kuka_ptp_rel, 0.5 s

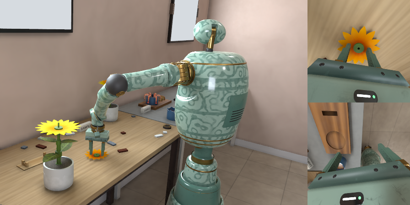R joints 64 0 67 90 68 141 108, 405 -537 986, 0 0 -100, -87 -49 0, 110. L joints 75 81 -115 99 92 -56 -11, 321 487 820, 0 1 -100, 77 64 0, 48. Torso joints 384. Base. Camera -810 1314 1508, 65 -71 -28, -71 -70 9

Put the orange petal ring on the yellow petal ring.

L: PTP_REL {A1 0.05, A2 0.30, A3 0.15, A4 0.16, A5 0.23, A6 0.13, A7 -0.14}
L: GRIP(26.1)
